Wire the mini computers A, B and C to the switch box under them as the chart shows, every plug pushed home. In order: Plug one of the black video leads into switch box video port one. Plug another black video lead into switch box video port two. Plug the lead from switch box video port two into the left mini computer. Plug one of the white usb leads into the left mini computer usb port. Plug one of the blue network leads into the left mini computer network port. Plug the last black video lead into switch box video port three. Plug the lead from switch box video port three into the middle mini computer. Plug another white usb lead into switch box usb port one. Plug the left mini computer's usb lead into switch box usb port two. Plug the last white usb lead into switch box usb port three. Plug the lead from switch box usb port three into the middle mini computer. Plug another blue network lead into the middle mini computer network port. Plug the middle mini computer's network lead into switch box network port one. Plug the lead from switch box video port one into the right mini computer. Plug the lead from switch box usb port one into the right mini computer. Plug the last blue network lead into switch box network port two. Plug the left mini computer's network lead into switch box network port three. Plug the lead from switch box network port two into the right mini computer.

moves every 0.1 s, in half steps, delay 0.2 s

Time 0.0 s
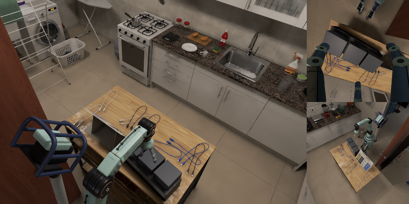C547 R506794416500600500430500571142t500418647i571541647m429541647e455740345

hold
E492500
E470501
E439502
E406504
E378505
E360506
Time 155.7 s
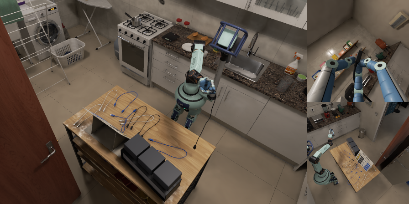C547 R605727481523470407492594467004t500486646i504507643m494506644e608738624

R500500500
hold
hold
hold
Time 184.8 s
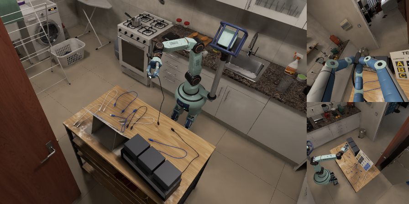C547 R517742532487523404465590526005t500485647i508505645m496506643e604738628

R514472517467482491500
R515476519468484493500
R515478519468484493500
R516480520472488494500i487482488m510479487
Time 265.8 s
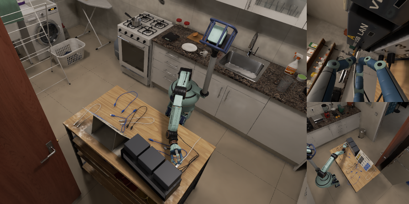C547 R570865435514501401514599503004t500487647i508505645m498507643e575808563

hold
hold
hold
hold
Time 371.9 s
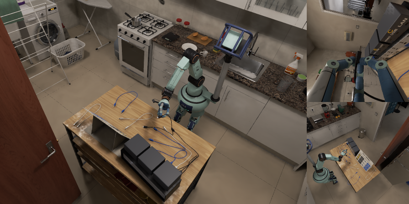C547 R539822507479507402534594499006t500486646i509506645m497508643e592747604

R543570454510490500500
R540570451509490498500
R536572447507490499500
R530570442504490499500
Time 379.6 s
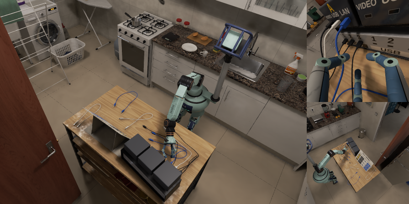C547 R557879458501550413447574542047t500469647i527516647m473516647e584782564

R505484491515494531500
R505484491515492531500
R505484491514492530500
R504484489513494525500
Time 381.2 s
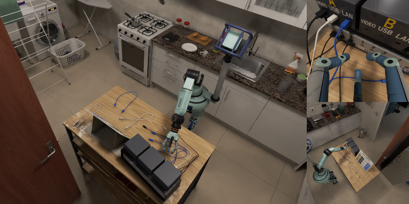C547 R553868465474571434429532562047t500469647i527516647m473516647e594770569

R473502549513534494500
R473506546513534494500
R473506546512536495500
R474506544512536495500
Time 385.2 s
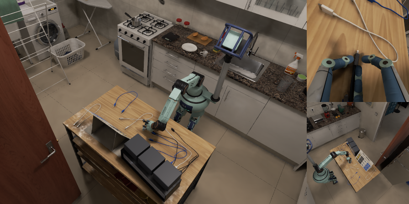C547 R511895541458574553578499563023t500479646i518510645m487510644e575793563

Rt500505500i496498500m497499503
R498508501i496498500m499499502
R498512501t500506500i496498500m500498502
R498512501t500505500i496498500m500498502
R497512503t500506500i496498500m497499502
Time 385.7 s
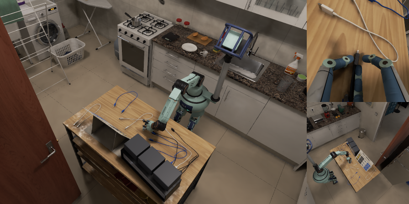C547 R511896540458574553578499563020t500481647i517510646m488509645e574794563

R497514503t500500499i496498500m493500502
R497514503t500499499i496497500m492500502
Ri496497500
R495512504i496497500
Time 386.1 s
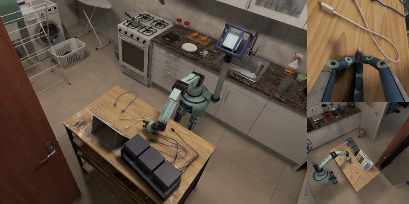C547 R511897540458574553578499563012t500484647i513508647m494509644e574794563

Ri495497500
Rt500509496i490494493m502493498
Rt500518491i480488485m512487491
Rt500524486i473484476m519483483
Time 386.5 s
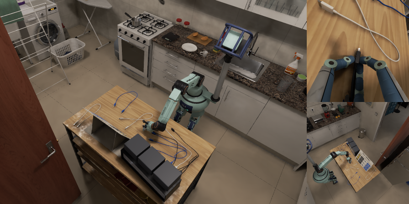C547 R511897540458574553578499563010t500482647i510506648m495509643e574795563

Ri474485478m517484485
R498508504
R498502504
R498492504
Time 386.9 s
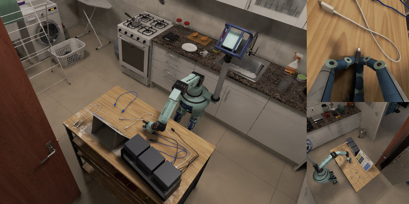C547 R511897540458574553578499563005t500485645i508504645m498507641e574795562

R500470503
R500454500t500518491i480489485m510488492
R500466500t500516492i481490487m508489493
hold
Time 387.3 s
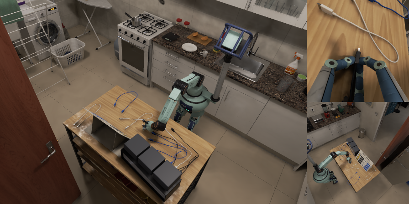C547 R511894541458574553578499563005t500485645i508504645m498507641e575793563

Ri482489487
hold
R502496499
R503476497498500501500
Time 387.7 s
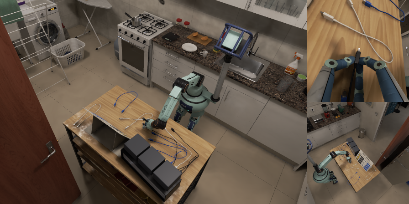C547 R511890541458574553578499563005t500484646i508504646m497506642e575790564

R503454495494498502500
R513432487487492503500
R522418477480486504500
R529422469476482502500
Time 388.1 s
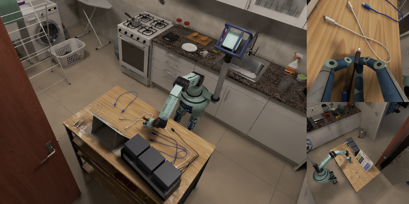C547 R511885540457574551577501564005t500484646i508504646m497506642e577786566

R529440466473480499500t500519490i481489486m510488491
R528454464472478497500t500521489i478487483m513486489
R528462464470478499500t500523486i476486480m515485486
R528468464470478499500t500524486i475485479m516484485
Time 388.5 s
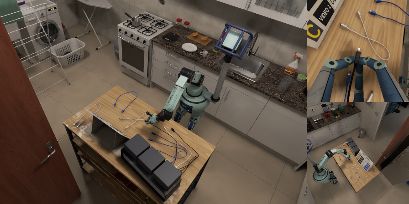C547 R516870533450581532569514571005t500484646i508504646m497506642e585769574

R528472464472478497500
R528476461471478496500
R526480463471480496500
R526482463471480496500
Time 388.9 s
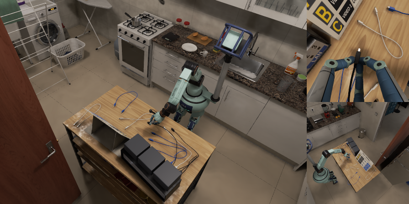C547 R522863525448585505556529577005t500485646i508504645m498506642e591759582

R528486461471478496500
R529488460469478497500
R527488460469480497500
R528490459471480496500
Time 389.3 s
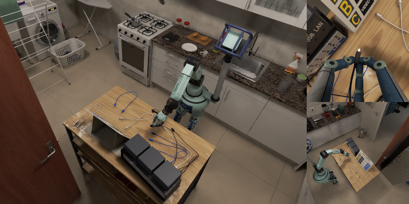C547 R528859515452585479545545577005t500484646i508504645m498506642e594754589

R530494457469480494500
R528496456469480494500
R526496456469480494500
R526498456469480494500
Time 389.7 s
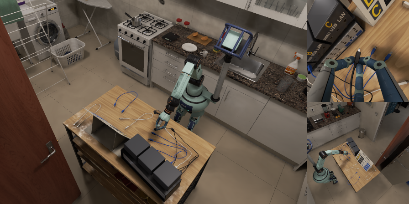C547 R535857506459579454536560571005t500484646i508504645m498506642e595752591

R528502456469480494500
R527504454469480494500
R526504450468480493500
R525506451468482493500
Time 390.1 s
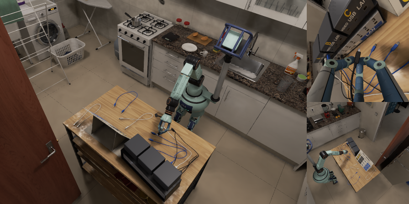C547 R541856495471567432529574561005t500484646i508504645m498506642e594753590

R525506451468482493500m515484486
R523508450466482494500
R521512449466482494500
R519514448466484494500
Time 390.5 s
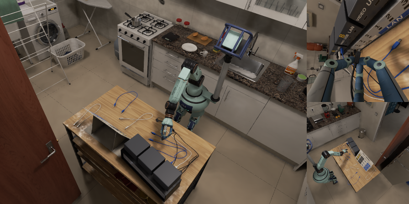C547 R547856484484551415526585546005t500484646i508504645m498506642e589759584

R518514446466484494500
R515518443468484495500i474485478m517485485
R511520441467484498500
R507524442469486500500
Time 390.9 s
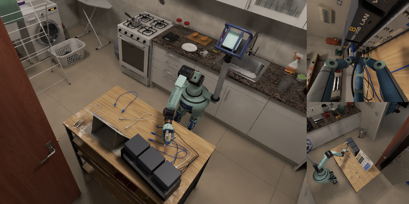C547 R552858472497529404525593527005t500484646i508504645m498506642e583770575

R501528445472490500500
R493526454480494501500
R486522467488498502500
R489512483
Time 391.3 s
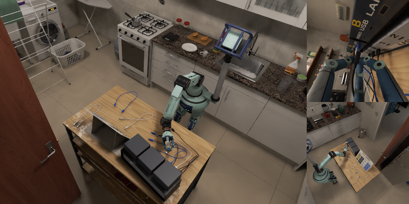C547 R554862459507507400524597508005t500485646i508504645m498506641e577787565

R496506495t500521488i476486481m514486487
Rt500517491i481489486m510489492
hold
R497502497
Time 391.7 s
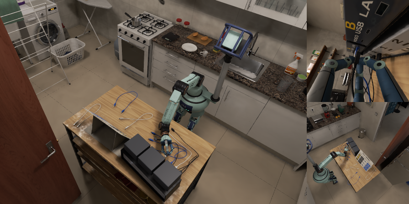C547 R552865454508502400523597504005t500484646i508504645m498506641e575794562

R489504486498500501500
R481506477
R481504480498502501500
R487502487
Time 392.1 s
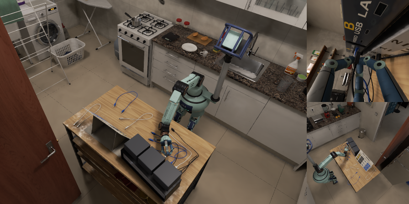C547 R551865453508501400523597503005t500484646i508504645m498506642e575796561

R491500492
R492500494
R493500495
R496502495
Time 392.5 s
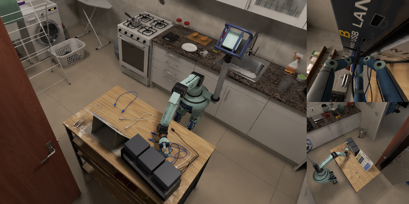C547 R548866450507501400523597502005t500484646i508504645m498506642e574800560

R496500495t500518491i480488485m511488491
Rt500520489i477487482m514487488
Rt500523487i475486479m516485485
Rt500524486i474485478m518485484
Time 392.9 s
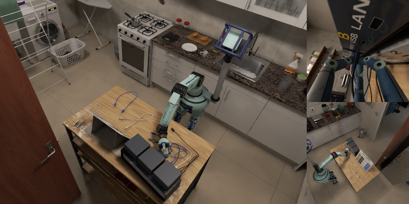C547 R547866449507501400523597502005t500484646i508504645m497507642e574800560

R496500498
R501500502
R505500506
R507500505500496503500t500521488i476486481m515486487
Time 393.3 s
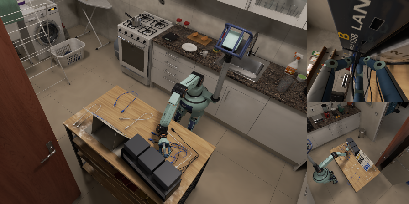C547 R547866449507501400523597502005t500485646i507504645m498507642e574800560

R504500502498492504500t500517491i481489486m510489492
R499500498
R495500497498496501500
R493500495
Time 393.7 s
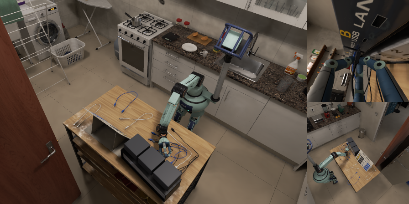C547 R548866450509501400521598502005t500484646i508504645m498507642e573800560

R493500495
R495498494
R495500494
Rt500519490i478487484m513487490
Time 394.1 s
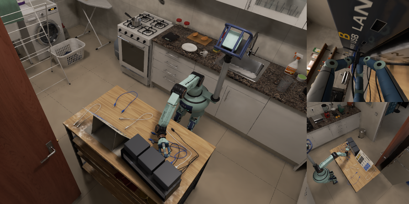C547 R547866449512500401520598502005t500484646i508504645m498507642e573802560

Rt500521488i476486481m515486487
Rt500524486i474485478m518485484
hold
hold
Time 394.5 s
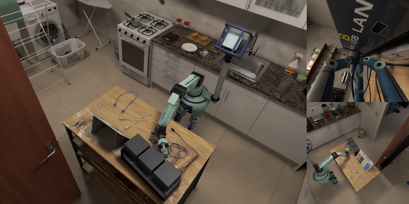C547 R547866448512499401520598502005t500484646i507504645m497507642e572803560

R495500494
R494498489
R493498488
R491500486
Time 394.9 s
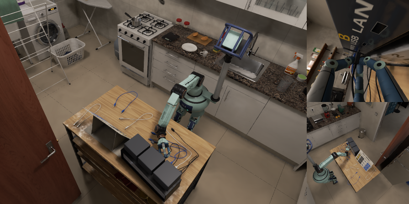C547 R547866448512499401520598502005t500485646i507505645m498507642e572803560

R490500488
R489500486
hold
hold
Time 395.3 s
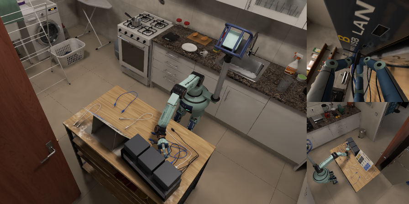C547 R546865447512499401520598502005t500485646i507505645m497507642e572804560

hold
hold
R496500493t500513493i485490489m510491492
R499500496t500501499i498499499m501499499
R500500497t500498500i502501500m499501500
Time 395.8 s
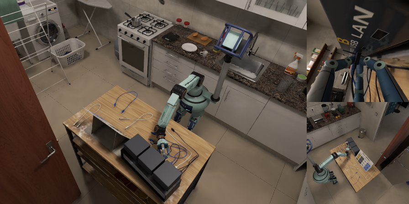C547 R545865447512499401520598502005t500485646i507505645m497507642e572804560

R502498499t500497500i503502500m497502500
R503498500t500491500i510506500m490504502
R504500502t500483500i516509500m482507503
R504500507t500489501i515508501m480506504
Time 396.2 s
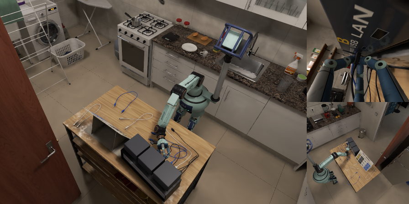C547 R546865447511500401520598502010t500482646i510507646m496509642e572803560

R503500513m486504503
R502498524
R501496536501500502500
R498492538505498509500
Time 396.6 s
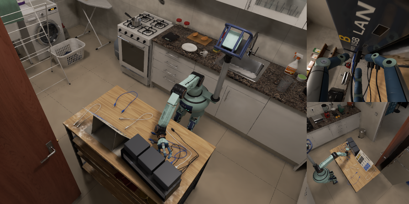C547 R546865448511500401520598502043t500468647i525515646m476515646e572802560

R498494535508496519500
R497494534512494527500m499500500
R497492534514494530500
R498490533515494531500
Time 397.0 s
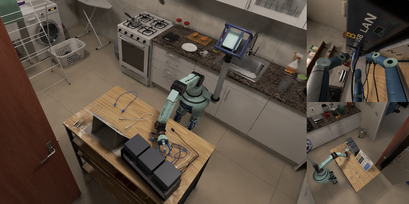C547 R546864456512504401513599505046t500469647i526516646m474516646e572795564

R500490528514494533500
R498490523514494533500
R500488518515494531500
R501486514515494531500
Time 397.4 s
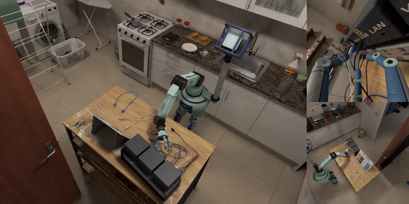C547 R546863463514517402489598515046t500469647i526516646m473516646e572786569

R502484512514494533500
R501484507514492533500
R502484506515492531500
R504484502515494531500
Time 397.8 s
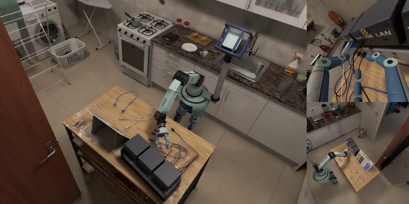C547 R546860467513530406465591524046t500469647i526516646m473516646e575778573

R504484499515496531500
R505484496514494533500
R506482495514494533500
R505480493515494531500
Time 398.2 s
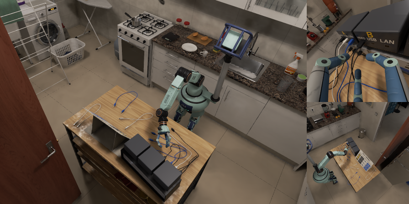C547 R546858468510542410446579531046t500469647i526516646m473516646e579771576

R506482492515494531500
R505482491514494533500
R507482489514494530500
R505482491512496527500
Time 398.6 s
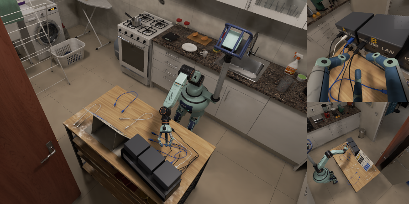C547 R547853466501554416426557535046t500469647i526516646m473516646e584767577

R505488493511496522500
R503494495506498513500
hold
hold
